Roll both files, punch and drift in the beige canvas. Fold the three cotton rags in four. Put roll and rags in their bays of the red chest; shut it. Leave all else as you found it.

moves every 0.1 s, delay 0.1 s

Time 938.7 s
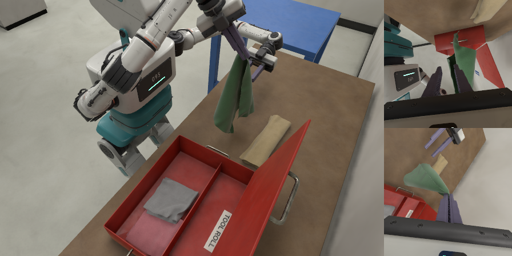C550 R541618422559581494581441496002e454607386 L548674454439528426578500437035e540667561

L493503491500500500497
L491504488
L491505487
L490506487
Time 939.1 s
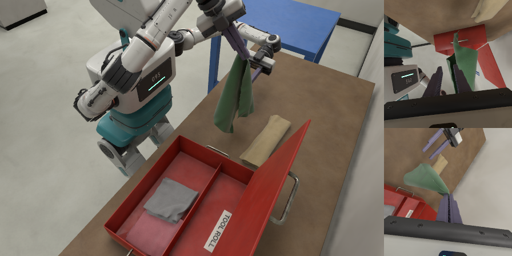C550 R541618422559581494581441496002e454607386 L545675450439528426577500437032e541668560

L491505487
L491504488
L490505489
L490505488500500500497
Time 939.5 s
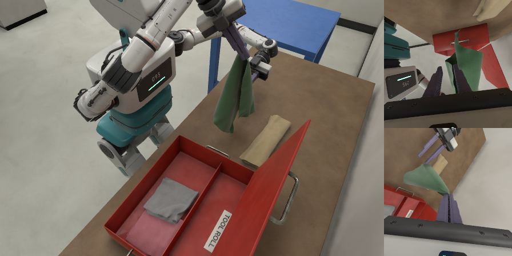C550 R541618422559581494581441496002e454607386 L541677445439528426577500437032e542669558

L491505488
L493504491
L494503493
hold
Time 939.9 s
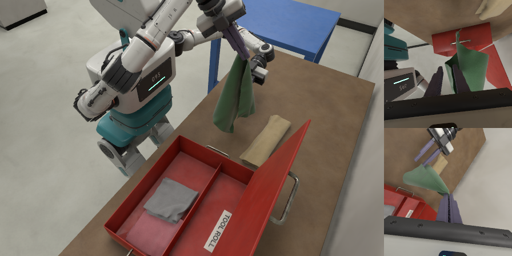C550 R541618422559581494581441496002e454607386 L537679440439528426577500437029e543670556

L499500499
L500500500
hold
hold
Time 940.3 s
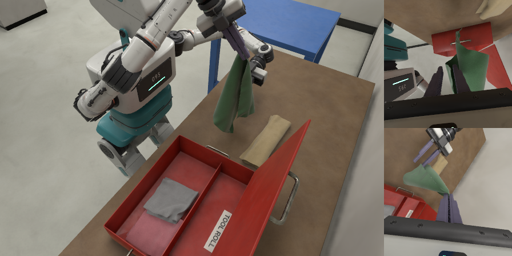C550 R541618422559581494581441496002e454607386 L536680439439528426577500437029e543670556

hold
hold
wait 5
L501500499500500500492
L501500499500500500485
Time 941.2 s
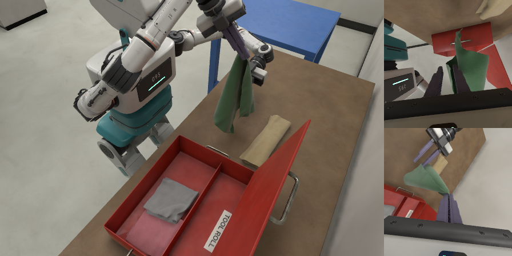C550 R541618422559581494581441496002e454607386 L536680439439528426577500437029e543670556

L501500499
L501500499500500500479
hold
hold
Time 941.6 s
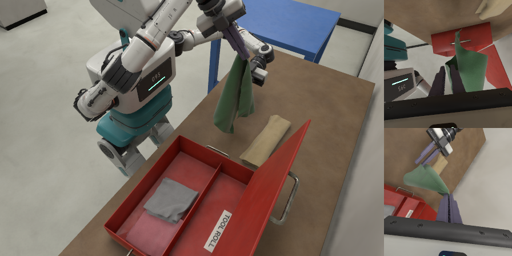C550 R541618422559581494581441496002e454607386 L537680439439528426577500437006e544670555

hold
hold
hold
L500500500500500500495
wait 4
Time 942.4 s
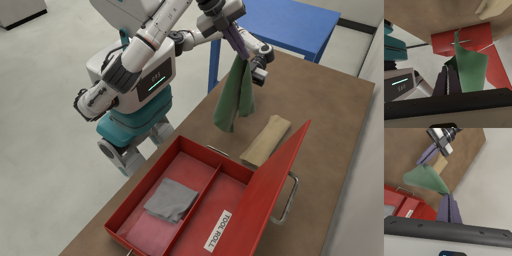C550 R541618422559581494581441496002e454607386 L537680439439528426577500437002e544670555

hold
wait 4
R500500499500501500500 L503498503502498496500
R499501498500503501500 L507497506505497492500
R498502498500504501500 L509496508506497491500
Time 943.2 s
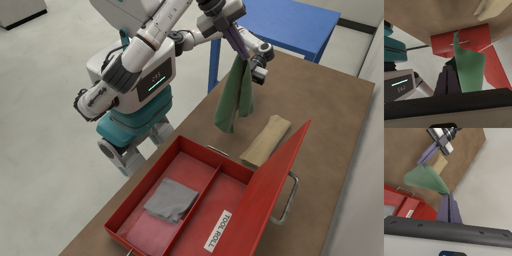C550 R541619421558581494581441495002e454607386 L538679440442532425579498438002e543669556

R498502498500504501500 L509495509506498491500
R498502497500505501500 L510494510506497491500
R498502498501505501500 L510494510505497491500
R497502498501504501500 L510494510505497491500e496489504
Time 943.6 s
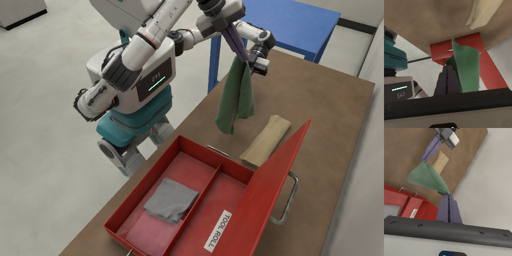C550 R540619420556582490581443489002e454607387 L542677444450546426581493441002e542666558

R497503497500504501500 L511493510506497491500
R498503497500504500500 L511493511506497491500
R498504497500504500500 L511493511506497491500
R498505497501505501500e497498500 L512493510506497491500
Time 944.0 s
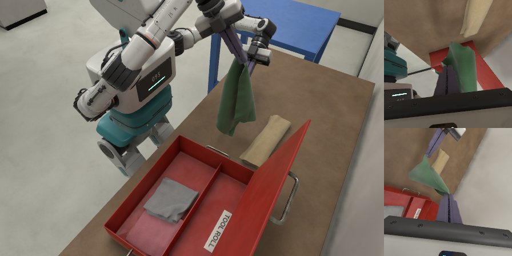C550 R539621419555582487581443483002e454607387 L547674448461558429582487444002e542662559

R498506496501505501500 L512492510506497491500
R497507496501504501500 L513492510506497490500
R498510495501504501500 L515492510506497490500
R498512495500505501500 L516492509506497491500
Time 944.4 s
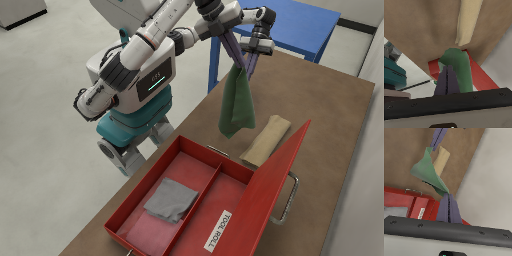C550 R538624417553583484580445477002e453606386 L552670453473569433582480446002e542658558

R498513496500505501500 L516491508506497491500
R498514496501505501500 L516491508506497490500
R499515495501505501500 L516491507506497490500
R499515495501505501500 L515492506506497490500
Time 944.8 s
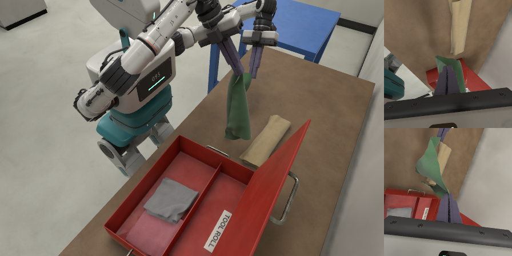C550 R537629416551584481579445472002e453608384 L559667456485577438581474448002e543655556

R499514495501505501500 L514492505506497491500
R499515495501505501500 L513492504506497491500
R500517495500505501500 L513492503506497490500
R501518495500505501500e500503496 L513492502506497490500
